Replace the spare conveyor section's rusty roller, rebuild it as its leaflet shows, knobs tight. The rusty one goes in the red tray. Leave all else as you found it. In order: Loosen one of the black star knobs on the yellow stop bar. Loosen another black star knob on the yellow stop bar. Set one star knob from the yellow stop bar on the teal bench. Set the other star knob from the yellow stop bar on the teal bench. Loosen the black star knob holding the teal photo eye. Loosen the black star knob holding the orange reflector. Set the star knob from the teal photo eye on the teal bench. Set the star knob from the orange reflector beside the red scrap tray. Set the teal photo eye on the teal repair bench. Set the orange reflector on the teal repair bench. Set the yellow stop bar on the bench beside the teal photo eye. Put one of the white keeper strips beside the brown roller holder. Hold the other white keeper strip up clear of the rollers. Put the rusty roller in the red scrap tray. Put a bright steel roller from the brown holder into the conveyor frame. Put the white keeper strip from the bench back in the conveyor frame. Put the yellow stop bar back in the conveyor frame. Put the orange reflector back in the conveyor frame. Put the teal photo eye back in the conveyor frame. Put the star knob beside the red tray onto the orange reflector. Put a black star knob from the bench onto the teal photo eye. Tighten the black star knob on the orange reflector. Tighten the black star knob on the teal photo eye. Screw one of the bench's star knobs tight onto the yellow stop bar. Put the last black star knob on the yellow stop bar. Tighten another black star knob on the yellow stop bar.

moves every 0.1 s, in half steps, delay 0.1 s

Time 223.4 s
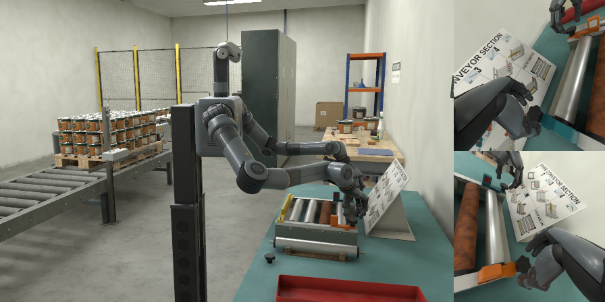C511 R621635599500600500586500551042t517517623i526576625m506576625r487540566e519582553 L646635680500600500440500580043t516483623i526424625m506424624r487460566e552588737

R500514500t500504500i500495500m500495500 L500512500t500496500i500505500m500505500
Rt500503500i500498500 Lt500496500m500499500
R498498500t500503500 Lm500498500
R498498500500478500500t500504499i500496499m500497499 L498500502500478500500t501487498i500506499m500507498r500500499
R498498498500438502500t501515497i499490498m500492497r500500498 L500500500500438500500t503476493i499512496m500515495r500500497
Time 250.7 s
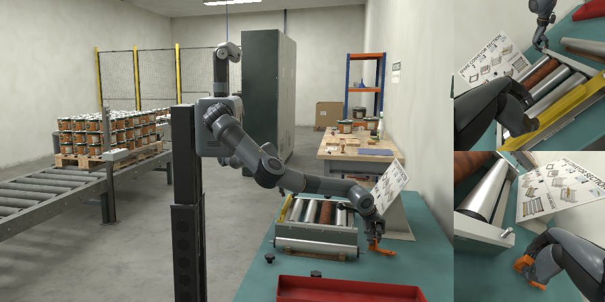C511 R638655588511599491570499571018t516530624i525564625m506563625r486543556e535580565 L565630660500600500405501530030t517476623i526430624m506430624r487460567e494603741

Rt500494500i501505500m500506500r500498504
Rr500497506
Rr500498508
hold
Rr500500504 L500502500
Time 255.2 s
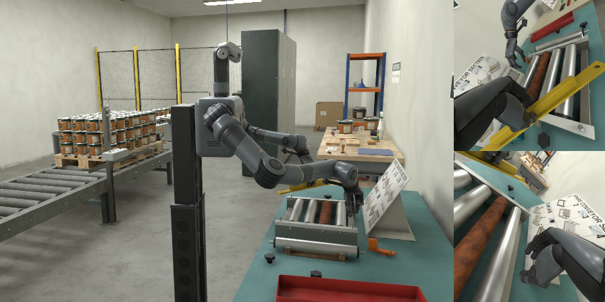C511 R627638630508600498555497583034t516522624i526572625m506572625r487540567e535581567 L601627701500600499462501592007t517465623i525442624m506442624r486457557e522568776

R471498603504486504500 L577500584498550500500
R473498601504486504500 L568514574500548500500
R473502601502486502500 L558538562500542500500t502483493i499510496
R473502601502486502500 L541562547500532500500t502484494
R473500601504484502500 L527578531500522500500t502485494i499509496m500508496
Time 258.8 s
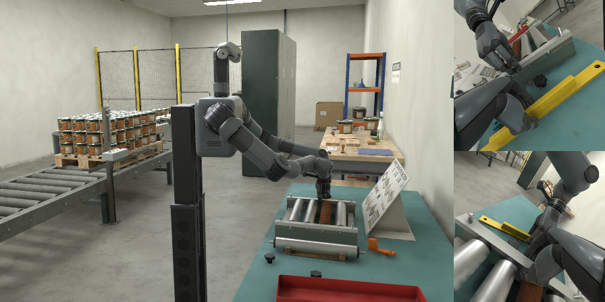C511 R611645692502600506530494595021t517526624i525563625m506564625r487540567e545584602 L620658722500600497506503600024t517474624i525433625m506433624r487460566e544580758

Rt505538483i498480492m500484491
Rt505535484i498481492m500485492r500500497
R500494500i498480492m500484493r500500497
R500488500t504532486m500485493r500500497
R500480500t504529488i499482493m500486494r500500497
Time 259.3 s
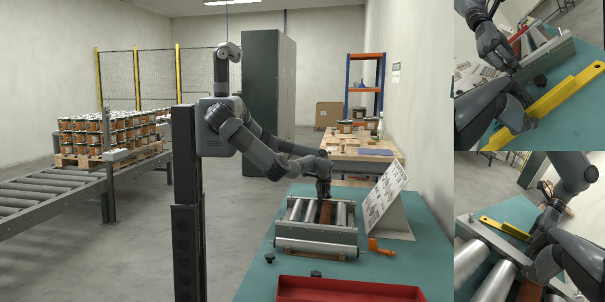C511 R611644692501600506530494595016t517530623i525562625m506563624r487540561e545584602 L620658722500600497506503600024t517474624i525433625m506433624r487460566e544580758

R500474500t503525491i499485495m500488495r500500497
R500468500t503522492i499487496m500490496e510490488
R500468500t502519494i499488497m500491497r500501498e510488488
R500470500t502517495i499489497m500492497
R500472500t502515495m500493497r500501499
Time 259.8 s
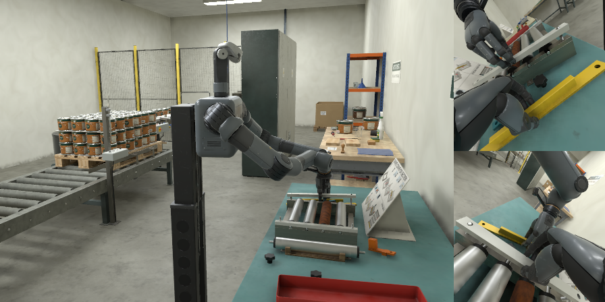C511 R611638692502600506530494595017t517530623i525563625m506563624r487541558e546583600 L620658722500600497506503600024t517474624i525433625m506433624r487460566e544580758

R502476500t502514496i499490497m500494498r500501499
R502482500t501514496m500495498r500501499
Rt502517495i499489496m500493497r500501499
Rt502518495
hold
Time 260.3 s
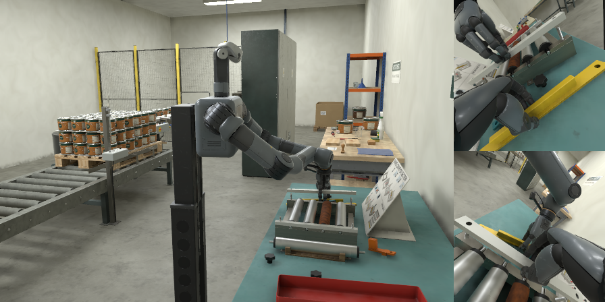C511 R611633692502600506530494595017t517529623i525562625m506563624r486543557e547581599 L620658721500600497506503600024t517474624i525433625m506433624r487460566e544580758

Rt503520494i499489496m500492497
R500498498
R500490492
R497482482500498500500 L500496500
R491478458 L498484498
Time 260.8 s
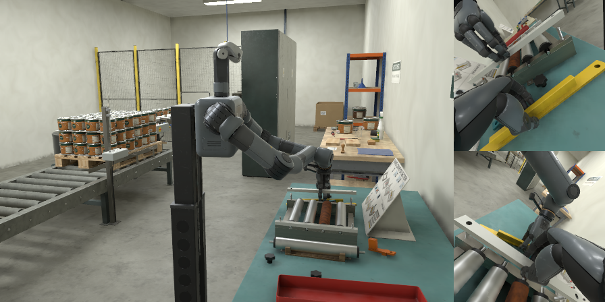C511 R611632690502600506529494595017t517529623i525562625m506562624r486543556e547581597 L620658722500600497506503600024t517474624i525433625m506433624r487460566e544580758

R486480434502498500500 L498468494
R483488410502496502500 L493450480500502500500
R481498397 L487440460t500502500i500497500m500497500
R481502391500496502500 L480442437500504500500t500505500i500495500m500495500
R481502391500496502500 L476450421500506500500e496490510
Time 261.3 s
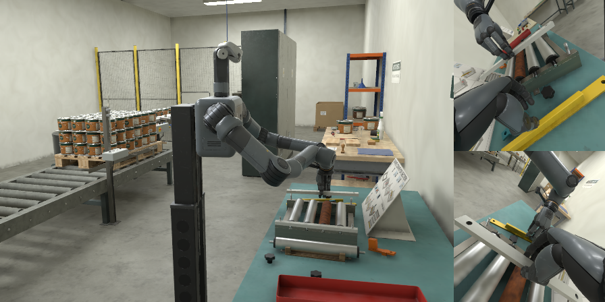C511 R607629670502600507527493596017t517529623i525562625m506562624r486543556e542583581 L618647716500600497507503600027t517475624i525431625m506432624r487460566e541577762

R483500392500496504500 L473460409498506500500e502496502
R483500392500496504500 L473468405498504500500m500499500
R483500390500496502500 L471480401498506502500
R481502391500496502500 L471490399498506502500
R481502391500496504500 L469496397498506500500
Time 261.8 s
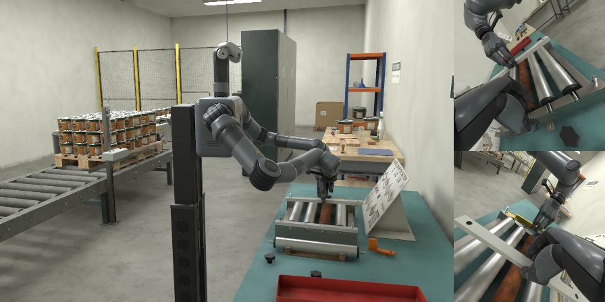C511 R602630638500600507523493597017t517529623i525562625m506562624r486543556e528580558 L610638688499600497513504599034t517479624i526428625m506428624r487460566e543579760

R483500392500496504500 L469498397498506500500
R483500392 L469498397498506500500
R483502392500496502500 L469498397500506500500
R481504391500496502500 L469498397500506498500
R483504392500496502500 L469498397498506498500
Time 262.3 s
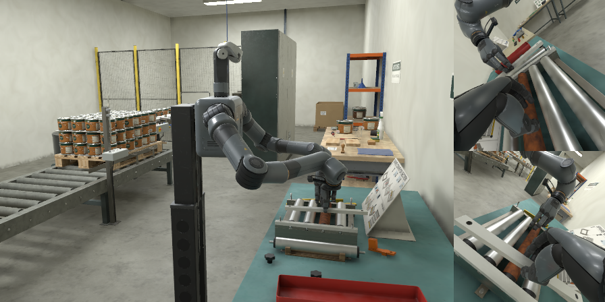C511 R596630609499600507520494598017t517529623i525562625m506562624r486543556e515574546 L602638660499600496519504598034t517479624i526428625m506428624r487460566e548585748

R483512394 L469498399498506500500
R483518396500496502500e473478477 L471498399498506500500
R483524396 L469500399498506500500
R483526396500496502500m500493498 L469500399498506500500
R483530396 L469498399498506500500
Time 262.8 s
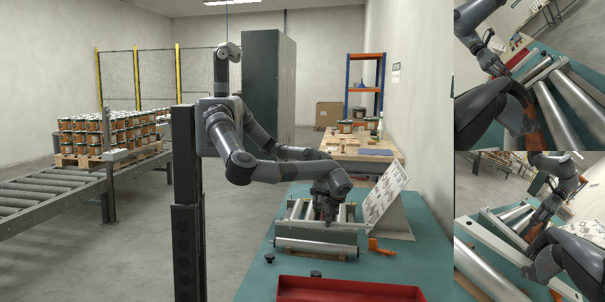C511 R591636580497600507517494598017t517529623i525562625m506562624r486543556e508570540 L593638633499600495524505597034t517479624i526428625m506428624r487460566e554589732

R483530398500498502500 L469498399498506500500
R483536402500496502500 L471502407
R483544412 L476504419500504500500
R488560428t503518494m500494497 L482506445
R492574446498498500500 L491506468498502498500
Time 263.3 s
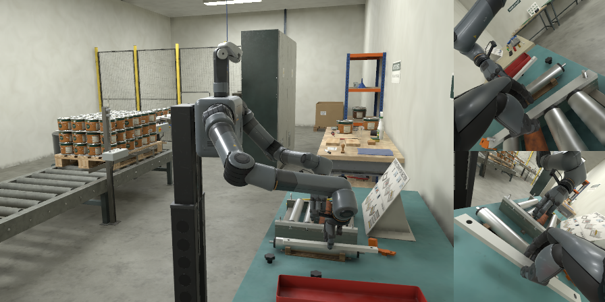C511 R587646557496600507515494599017t517529623i525562625m506563625r486543556e508570541 L587638611498600495528505596034t517479624i526428625m506428624r487460566e557590716

R495572468 L496506488
R498558484e529514521
R498538494t503521493i499488496m500493497
R502518498t502517495i499490497m500494498
R500508500t501506499i500497499m500498499
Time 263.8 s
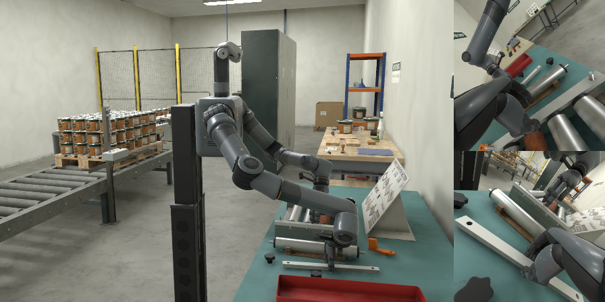C511 R586662551495600507514494599017t517529623i525562625m506562624r486543556e515576547 L586639608499600494529506596034t517479624i526428625m506428624r487460566e557590713

Rt500499500i500501500m500501500
Rt500498500i500501500m500501500
Rt500498500i500501500m500502500
Rt500498500i500502500m500502500
Rt500494500i501507500m500506500r500499502
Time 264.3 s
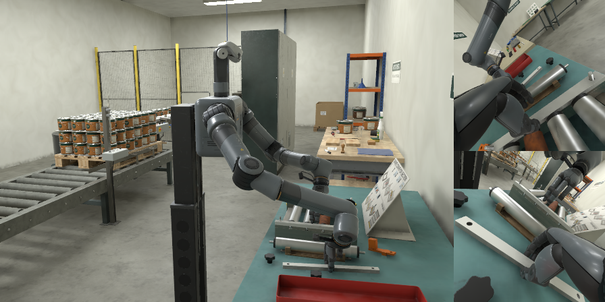C511 R586662551496600506514495599021t517527623i525565625m506565624r486543556e515576547 L586639608499600494529506596034t517479624i526428625m506428624r487460566e557590713

Rt500493500r500499505
Rt500493500m500504500r500499505
Rt500494500r500499506
Rr500499505
Rr500499504
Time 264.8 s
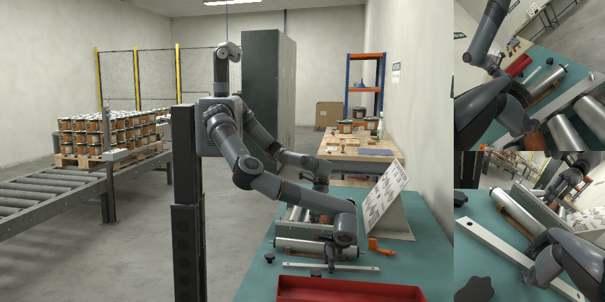C511 R586662551495600506514495599035t517520623i526571625m506571624r487541564e515576547 L586639608499600494529506596034t517479624i526428625m506428624r487460566e557590713

Rt500498501
Rt500499501r500500501
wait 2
Rt499500500 L500504502
L502512504
Rt499500500 L502522506
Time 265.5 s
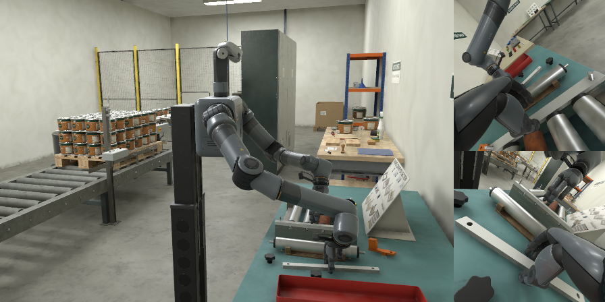C511 R586662551495600506514495599035t517520624i526571625m506571624r487540566e515576547 L586640609499600494529506596034t517479624i526428625m506428624r487460566e557590713

Rt500501500 L502526506t500496500i500502500m500502500
L502524504t500494500i499508500m500508500
L500518500t500494500i499510500m500510500
Lt500495500i500505500m500505500
Lt500496500i500504500m500499500
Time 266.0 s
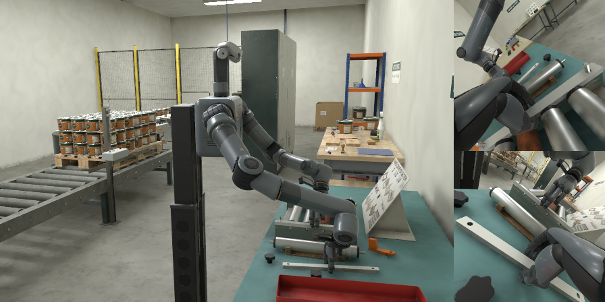C511 R586662550495600506514495599034t517520624i526571625m506571624r487540566e515576547 L586646609499600494529506596020t517473624i525436625m506436625r487460566e556591712

Rt499501500 Lt500494498i500504499m500503499
Lt502479493i499512496m500511496r500499498
Lt504467485i499518493m500518492r500500497
Rt500502500 Lt504467485i499519493r500500497
Lt504468486r500500497
L502494502t504469487r500500497
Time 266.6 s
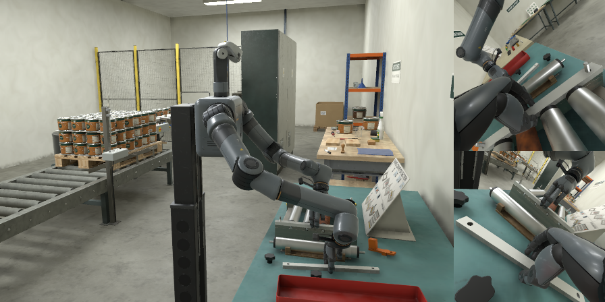C511 R586662550495600506514495599033t517521624i526571625m506571624r487540566e515576547 L586646610499600494529506596016t517469623i525437625m506437624r487460563e556591713

L502488500t504472489i499517494m500515494r500500497
L500480500t503475491i499515495m500514495r500500497
L500474502t503478492i499513496m500512495
L500470502t503481494i499511497m500511496r500499498
L502470500t502484495i499510497m500509496r500499498
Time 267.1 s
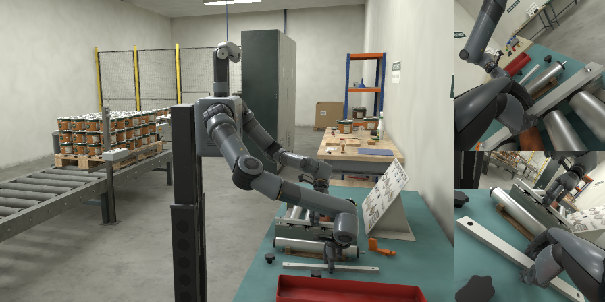C511 R586662550495600506514495599033t517521624i526571625m506571624r487540566e515575547 L586642610499600494529506596016t517470623i525437625m506437625r487460559e556590713

L502470500t502486496i499509497m500508497
L500472502t502487496r500499499
L498478502m500507497
L500484500t502484495m500508496r500499499
Lt502480494i499510497m500509496
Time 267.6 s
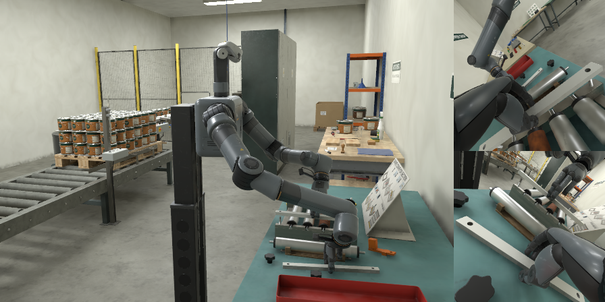C511 R586662550495600506514495599033t517522624i526571625m506571624r487540566e515576547 L586634610499600494529506596017t517471623i525438625m506438624r487458557e558589714

L500496500t503477493i499512496m500510496
Lt503476492i499513496m500511496
hold
R500498502 L500498500t502478493i499512496m500510496
R500484502 L502492506t502480493i499511496
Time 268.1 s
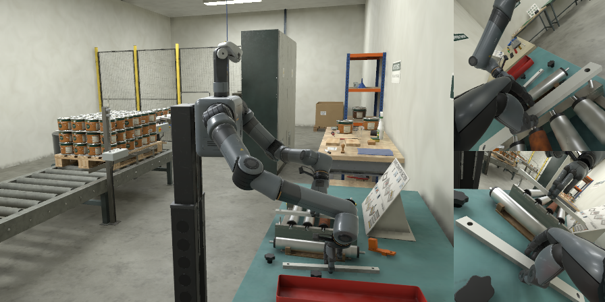C511 R586662551495600506514495599033t517522624i526571625m506571624r487540566e515576547 L586634610499600494529506596016t517471623i525438625m506438625r486457556e558589714

R500466504502502500500t500497500i500503500m500503500 L507484518t502481494i499510496m500509496
R502442516500508500500t500494500i501506500m500506500 L513482544t502483495i499509497m500508497
R505426532500516500500 L518484567t502484495
R510432558500530500500 L525490587t502483495
R514450582500542500500 L529498599
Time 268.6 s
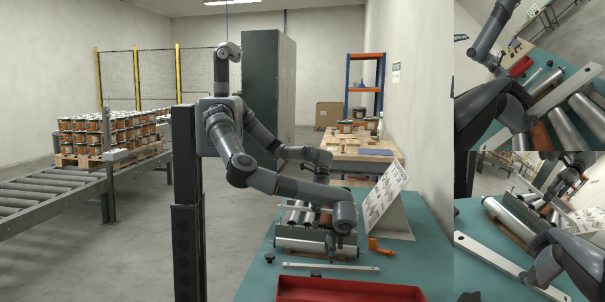C511 R587648555496600506522495597043t517517624i526577625m506576624r487540566e505570540 L590630620499600494529506596017t517471623i525438625m506438625r486457556e557588725

R517470598500550500500 L531500603
R519484603500554498500 L531500601502502502500
R519490605498554498500 L531500599
R521490607498554498500 L531502601
R521490611500556498500 L531502601500500500500
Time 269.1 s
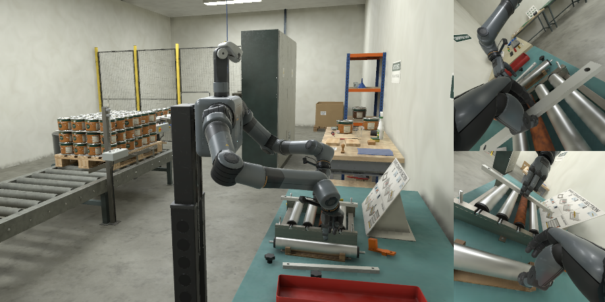C511 R593641582500600506564496577044t517516624i526577625m506577624r487540566e497571539 L598630648499600495529506595017t517471623i525438625m506438625r486457556e553584743

R521490615500556496500 L531500601
R521490615498554496500e496602572 L531500603
R521494613496554496500 L531500601
R523496613496556496500 L531500601
R523498613496558496500 L531500601
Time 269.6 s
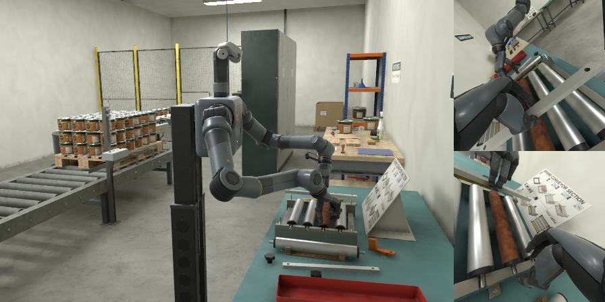C511 R599638611504600505593494535044t517516624i526577625m506577624r487540566e498594558 L606630675499600494529506595017t517471623i525438625m506438625r486457556e548579755

R523500615496556498500 L531502601
R523500613494556498500 L531502599
R521502609494554498500e552528624 L529506595
R519502599494548498500e563504594 L525512587
R514502572496536498500e562490554 L520514565
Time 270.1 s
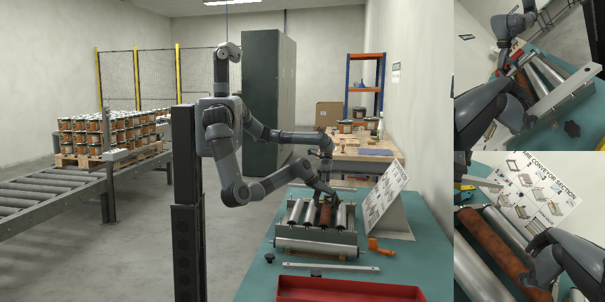C511 R605638640506600501599494484044t517516624i526577625m506577624r487540566e510605590 L615631701499600494529506595017t517471623i525438625m506438625r486457556e546574761

R507504542498522498500e547488525 L513512540
R502504516498510500500e524492509 L506506516
Re510496504
hold
hold
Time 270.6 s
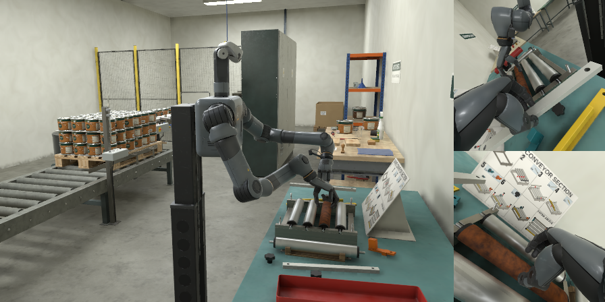C511 R607638648507600498595493471044t517516624i526577625m506577624r487540566e517603593 L617633709498600494529506595017t517471623i525438625m506438625r486457556e546574761

R502506498502500500500e502498492
R502516496e506496484
R502528494502500500500e507494480
R500538494e502496484
R500540494502502500500e498500494
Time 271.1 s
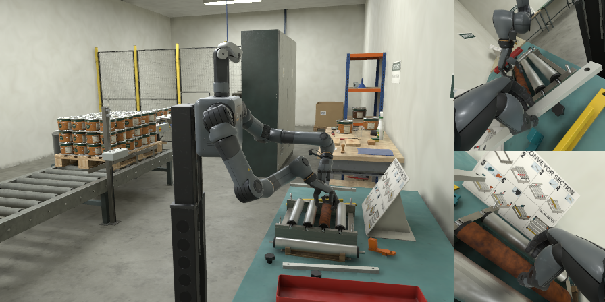C511 R607642648507600499595493471044t517516624i526577625m506577624r487540566e518603590 L617633709499600494529506595017t517471623i525438625m506438625r486457556e546574761

R500534498t500505500i500496500m500497500
R500522500t500507500i499494500m500495500
R500514500t500502500i499494500m500495500
Rt501510498i500496499m500497499
Rt503526494i499489497m500491497r500500498
